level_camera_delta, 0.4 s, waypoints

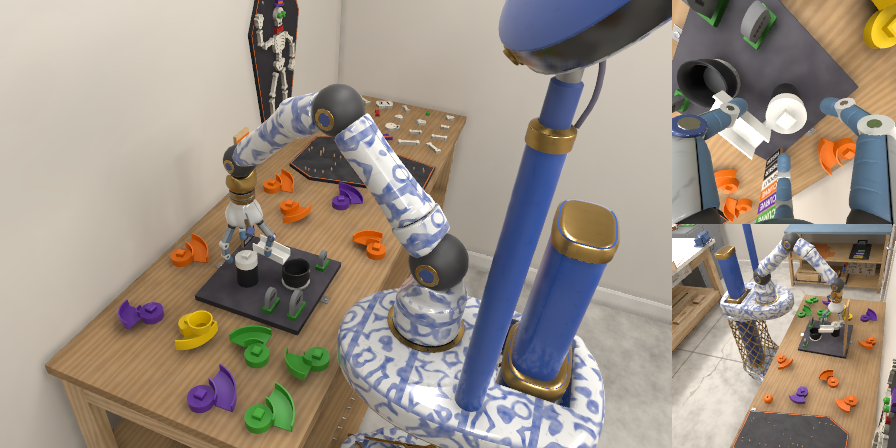R -185 873 1066, 1 100 -1, -97 1 22, 92, tips 0 -54 146, 47 27 146, -47 27 146. Base. Camera 999, 3 59 80, 100 -5 0

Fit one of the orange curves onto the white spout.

R558461526503506500501t500500500i501500500m499501500
